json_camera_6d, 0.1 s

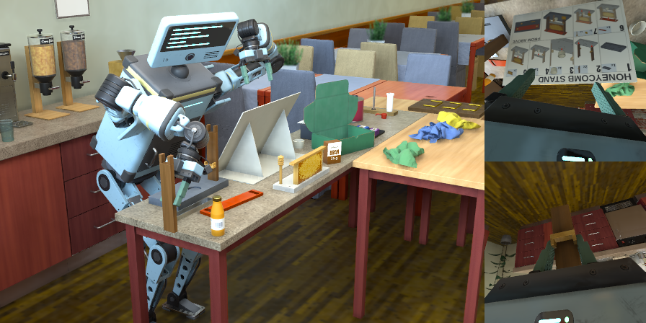R -206 112 1757, -34 91 -23, 81 16 -56, 41. L 67 -333 2472, 21 98 3, 81 -19 56, 110. Base. Camera 791, -1 -95 -31
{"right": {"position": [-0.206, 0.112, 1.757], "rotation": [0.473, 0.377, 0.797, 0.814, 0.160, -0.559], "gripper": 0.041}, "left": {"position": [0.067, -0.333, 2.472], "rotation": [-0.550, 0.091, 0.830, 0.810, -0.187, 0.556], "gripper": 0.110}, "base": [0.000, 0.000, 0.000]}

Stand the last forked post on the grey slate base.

{"right": {"position": [-0.206, 0.111, 1.757], "rotation": [0.473, 0.377, 0.796, 0.814, 0.160, -0.559], "gripper": 0.031}, "left": {"position": [0.067, -0.333, 2.472], "rotation": [-0.550, 0.091, 0.830, 0.810, -0.186, 0.556], "gripper": 0.110}, "base": [-0.002, 0.002, 0.000]}
